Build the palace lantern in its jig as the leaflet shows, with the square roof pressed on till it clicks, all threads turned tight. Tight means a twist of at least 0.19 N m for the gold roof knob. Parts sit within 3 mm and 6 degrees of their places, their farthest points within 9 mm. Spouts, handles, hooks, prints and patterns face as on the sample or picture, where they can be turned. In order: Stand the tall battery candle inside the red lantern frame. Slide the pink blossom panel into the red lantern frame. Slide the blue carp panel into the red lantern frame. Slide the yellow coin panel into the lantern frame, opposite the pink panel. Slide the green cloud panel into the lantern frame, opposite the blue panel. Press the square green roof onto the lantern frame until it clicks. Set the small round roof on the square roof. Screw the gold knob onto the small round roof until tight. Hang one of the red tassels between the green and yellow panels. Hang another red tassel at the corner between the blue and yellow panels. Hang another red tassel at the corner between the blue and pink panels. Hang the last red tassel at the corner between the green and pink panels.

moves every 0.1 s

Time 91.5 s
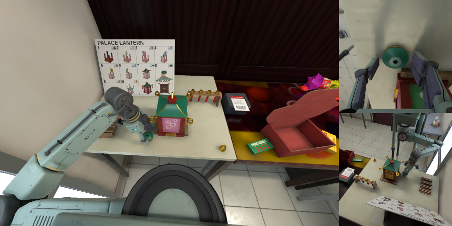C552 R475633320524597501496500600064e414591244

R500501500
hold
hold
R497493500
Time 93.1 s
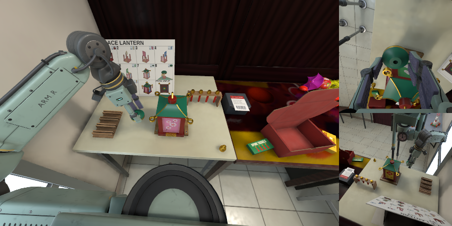C552 R471590322522597507474499597053e414563247

R532462514500484499500e510460521
R536467517500484499500e513460523
R540471518500483499500e517459525
R542474519500483499500e517468532
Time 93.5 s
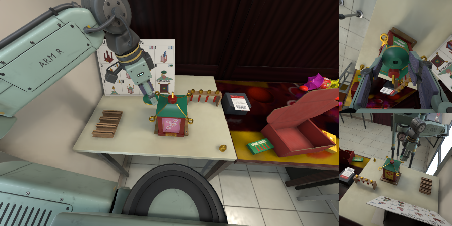C552 R487575329521597511452500588053e420545257

R541479519501485500500e514486542
R537489517501487500500e512496542
R529499513500489499500e510501533
R518506508500493499500e505506522
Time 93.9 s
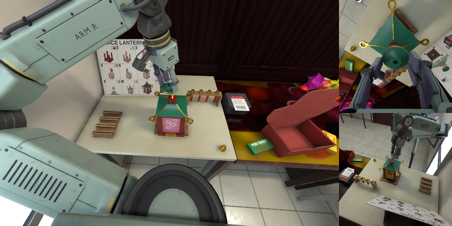C552 R502570336518597515435500576053e425541273

R508510504500496500500e500511514
R502507501
hold
R500500500
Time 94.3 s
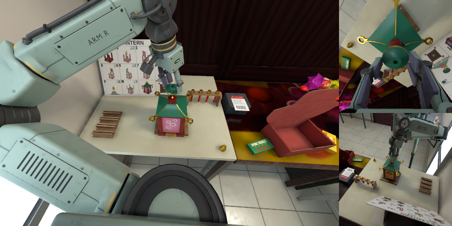C552 R504572338517597516433500574053e425544277

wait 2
R500502500501500499500
R500504499
R499505499
R499507500
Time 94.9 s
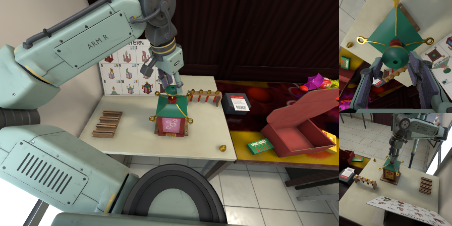C552 R504574337518597517433500574053e425545276

R500509500
R500511500
R500513500
R500514500
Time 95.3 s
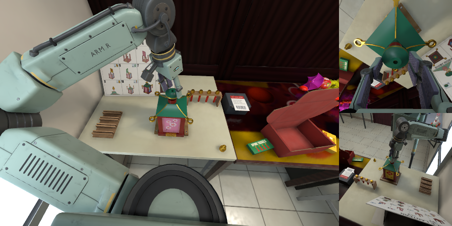C552 R504578337518597517433500574053e424547276

R500512500
R500509500
hold
hold
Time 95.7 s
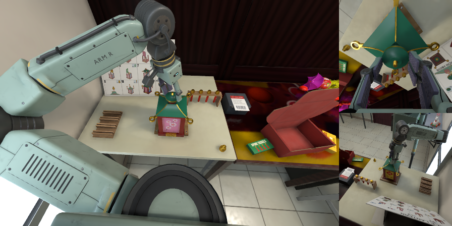C552 R504582337518597517433500574053e423549277

R500502500500500500518
hold
hold
hold
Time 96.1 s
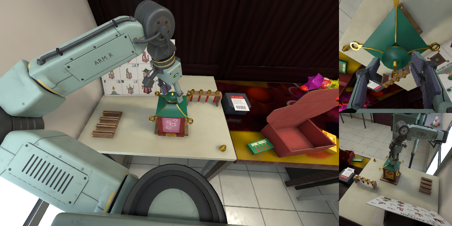C552 R504582337518597517433500574069e423550276

hold
hold
R500498500
R500491500e502493498
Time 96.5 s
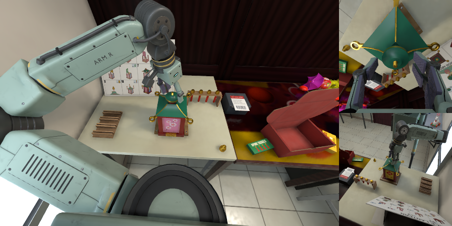C552 R504582337518597517433500574072e423550276

R500483500
R501475499500498501500
R504471498499496501478
R513475493498493501500
